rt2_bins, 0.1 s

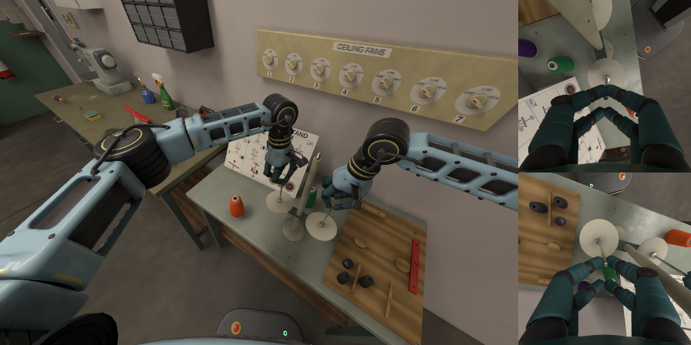R 423 -184 258, 6 10 -99, 25 96 12, 2, tips 18 -8 131, 19 9 131, -19 7 128, -19 -7 128. L 497 -35 255, -6 -10 -99, -69 72 -3, 0, tips 19 7 127, 19 -3 126, -19 -6 128, -19 6 128. Base. Camera 133 4 672, 68 6 -73, 8 -100 0

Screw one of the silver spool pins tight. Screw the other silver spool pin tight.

0 128 130 128 125 126 151 237 128 126 128 128 130 128 128 129 128 128 127 128 127 129 128 129 131 152 191 128 131 128 128 124 129 128 125 129 128 131 129 128 128 128
